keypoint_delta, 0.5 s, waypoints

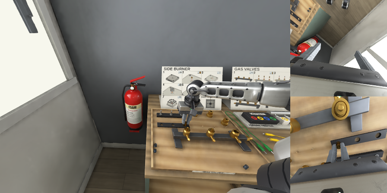R 225 416 411, 0 100 0, -100 0 5, 13. L -287 -12 226, 0 100 0, -88 0 -48, 110. Base. Head -29 32. Camera 464, 0 52 85, 100 0 0

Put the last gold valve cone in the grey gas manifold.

R521458489495501501504501500 L500500500 B500500500
